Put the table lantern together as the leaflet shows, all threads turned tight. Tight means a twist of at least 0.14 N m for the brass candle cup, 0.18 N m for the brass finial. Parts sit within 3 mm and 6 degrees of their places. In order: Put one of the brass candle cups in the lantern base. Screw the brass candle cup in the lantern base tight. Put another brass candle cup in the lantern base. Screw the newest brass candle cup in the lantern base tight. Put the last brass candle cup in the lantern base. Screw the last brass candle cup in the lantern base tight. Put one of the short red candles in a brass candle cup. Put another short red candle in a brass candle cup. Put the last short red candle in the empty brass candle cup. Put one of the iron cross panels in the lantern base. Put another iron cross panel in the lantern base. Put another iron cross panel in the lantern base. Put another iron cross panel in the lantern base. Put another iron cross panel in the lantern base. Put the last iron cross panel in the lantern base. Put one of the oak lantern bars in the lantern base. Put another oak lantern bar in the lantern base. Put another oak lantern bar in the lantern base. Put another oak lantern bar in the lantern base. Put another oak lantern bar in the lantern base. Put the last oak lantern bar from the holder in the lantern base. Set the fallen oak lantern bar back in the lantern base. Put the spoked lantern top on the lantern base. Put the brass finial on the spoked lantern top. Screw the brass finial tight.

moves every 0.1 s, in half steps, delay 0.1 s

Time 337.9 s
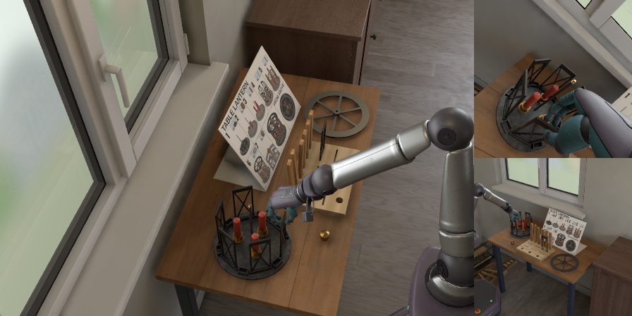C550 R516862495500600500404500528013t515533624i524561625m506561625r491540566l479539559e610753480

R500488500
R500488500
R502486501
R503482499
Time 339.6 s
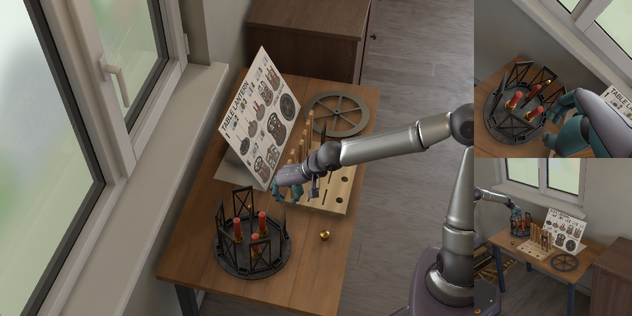C550 R521848507500600500404500528020t515529624i524564625m506565625r491540566l479539559e625756486

R565498651500502500500
R565500651e559570565
R565500651
R565500651
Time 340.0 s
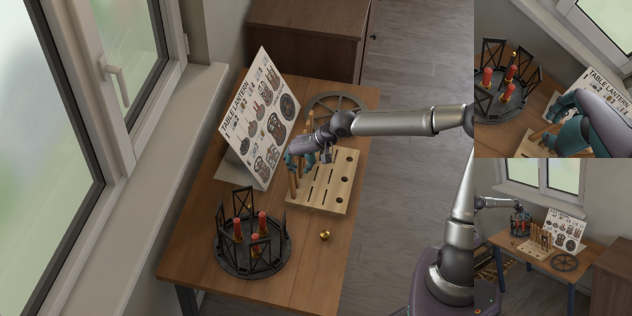C550 R532847534500600500404500528020t515529624i524564625m506565625r491540566l479539559e636766498

R565500651500502500500
R565498649
R565504649e507578550
R563524644e497586552
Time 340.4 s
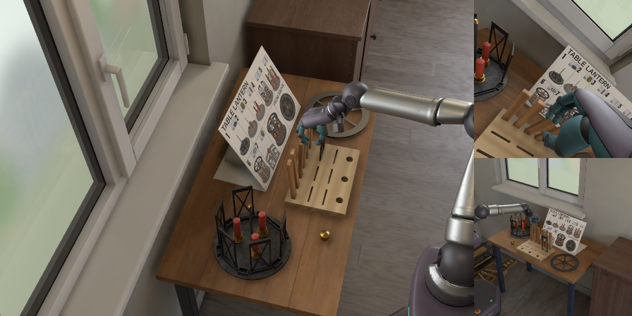C550 R543847561500600499404500529020t515529624i524564625m506565625r491540566l479539559e642779508

R557548633e487590551
R543558600
R529554564
R515532529
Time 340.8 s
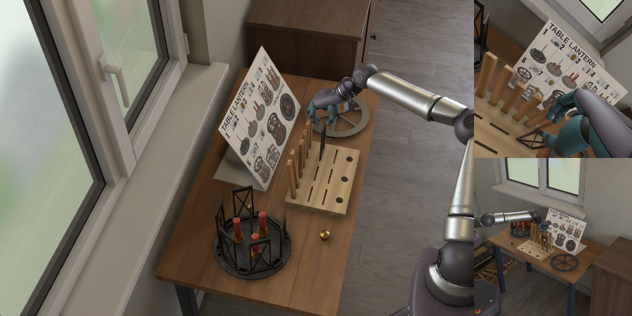C550 R553854585500600499404500529020t515529624i524564625m506565625r491540566l479539559e641794516

hold
R502502501
hold
hold
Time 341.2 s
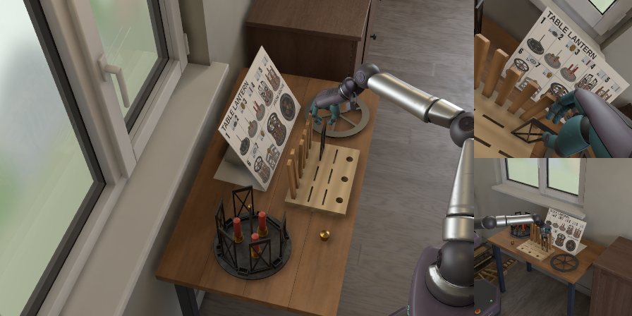C550 R555858589500600500404500529020t515529624i524564625m506565625r491540566l479539559e640798518

hold
hold
R500496496
hold
R500496496
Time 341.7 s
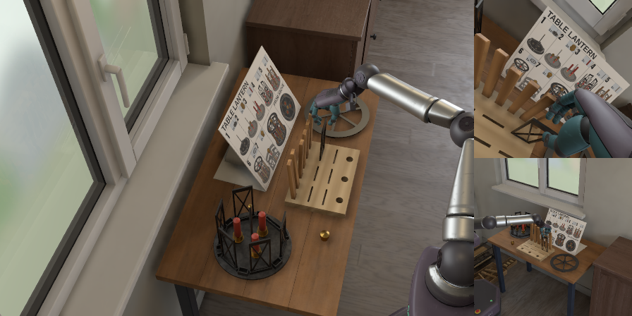C550 R554858588500600500404500529020t515529624i524564625m506565625r491540566l479539559e640798518

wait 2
R501506498500502500500t500504500i500496500m500495500
R500516500
R500522500t500504500i500496500m500495500
R499522497t500503500i500496500m500495500
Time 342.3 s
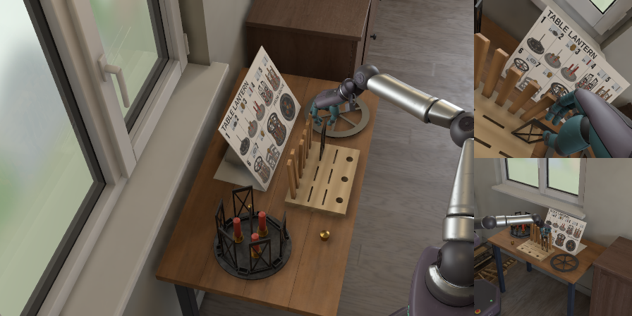C550 R554859588500600500405500530014t515532624i524561625m506561625r491540566l479539559e640798518

R501516498t500503500i500496500m500495500
Rt500503500i500496500m500495500
Rt500504500i500496500m500495500
Ri500496500m500495500
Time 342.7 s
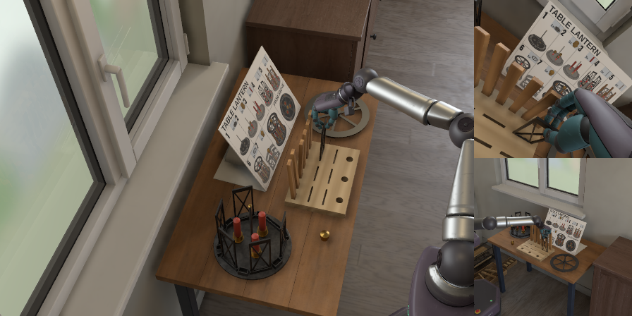C550 R554863588500600500405500530005t515535624i524556625m506555625r491540566l479539559e640799518

Rt500499500i500495500m500500499
Rt500504499i499499500m500498499
Rt501510497i499498499m500496498r499501498l500500498
R501496498t501516495i498496498m499493497r500500497l501500497
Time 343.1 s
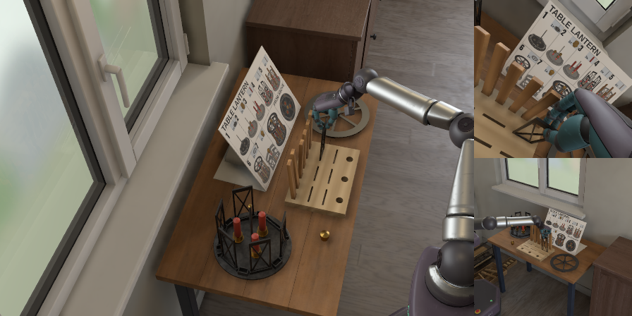C550 R554863589500600500405500530003t515535625i524553626m506553625r491540566l479539559e640799518

R501490498t501514495i499495497r500500497
R501480498t501514495i499494497m499492496r500500497l501501497
R501458496r500500497
R500438496m500491496r500500497l500500498
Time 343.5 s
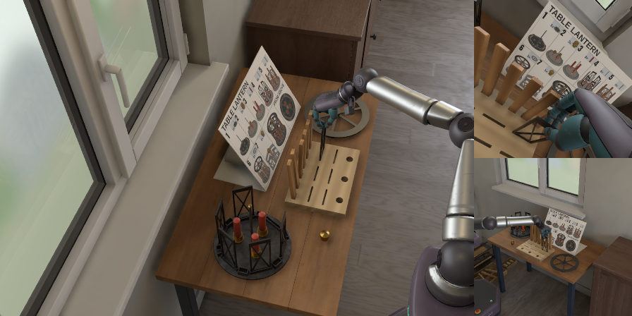C550 R554862589500600500405500530000t515538624i524553625m506553626r490540562l479539556e640799518

R501434492r500500497l500500498
R503444482500496500500
R506466451500486500500m499492496r500501498l500501498e529482485
R510482416500476500500e551482479
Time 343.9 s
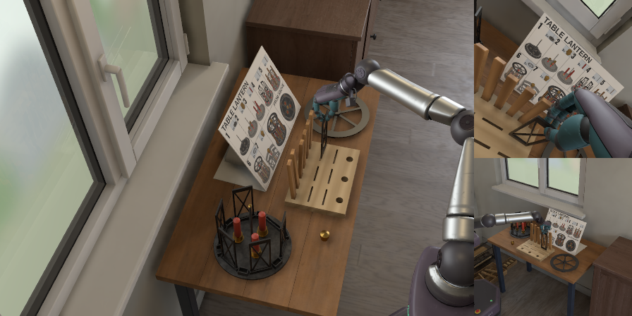C550 R554852588500600500404500530000t516538624i524553625m507552626r490540559l479540553e640794516

R512492383500466500500e566480472
R511496363500460500500r499501499l500501499e566480467
R502498355500456500500e556484472
R492498358500454500500
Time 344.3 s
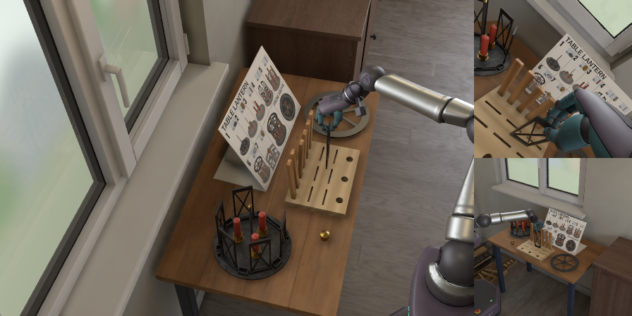C550 R556850570500600500401500512000t516538624i524553625m506552626r490541557l479541552e650790512

R478498367497454501500r500501499
R463498377497454501500
R445498387498454499500
R429498398500454500500e457514524
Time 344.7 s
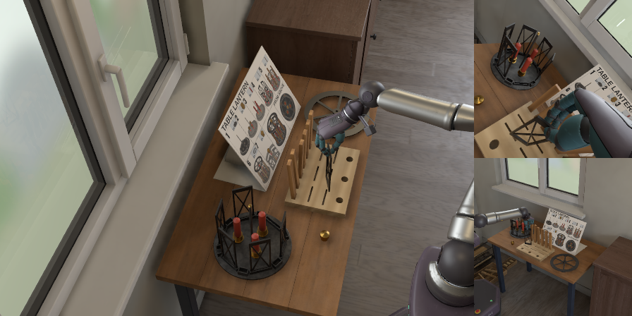C550 R553850547500600500401500485000t516538624i524553625m506552626r490542556l478542551e655789509

R413498409500456500500
R398498420500456500500
R383498430498456499500
R374498437497456501500
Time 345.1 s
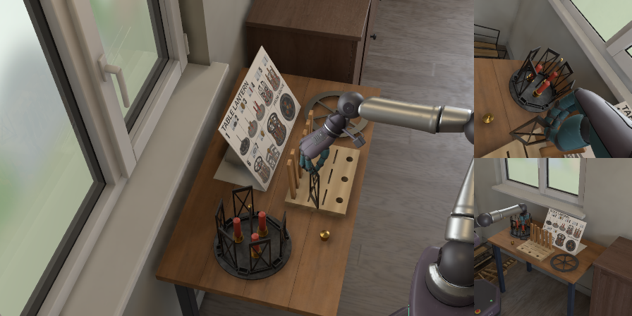C550 R539850531500600500409500459000t516538624i524553625m506552626r490542556l478542551e644791514

R371506445499458502500
R378514454499462502500
R408524467502472501500e393540511
R444526479502482501500
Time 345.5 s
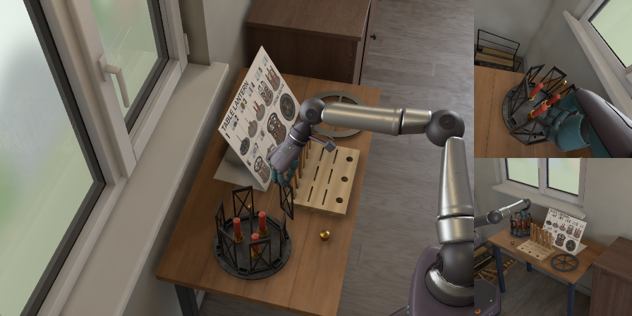C550 R516851521500600499423500437000t516538624i524553625m506552626r490542556l478542551e620796519

R476520489
R493508495
hold
hold
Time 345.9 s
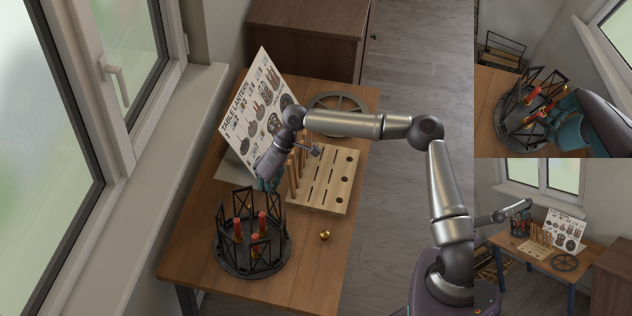C550 R509855518500600500428500431000t516538624i524553625m506552626r490542556l478542551e612801520

hold
hold
hold
R503498499
